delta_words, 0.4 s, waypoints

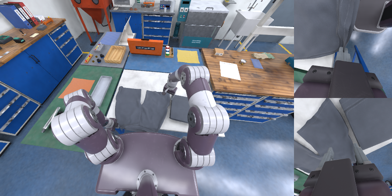R 180 696 476, 0 100 1, 85 0 -53, 65. L -258 850 258, 18 98 12, -11 14 -98, 3. Base. Camera 1691, 0 84 55, 100 0 0

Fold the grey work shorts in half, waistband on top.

L right 8 up 1 away 2 cw 1 close 3 B502503507
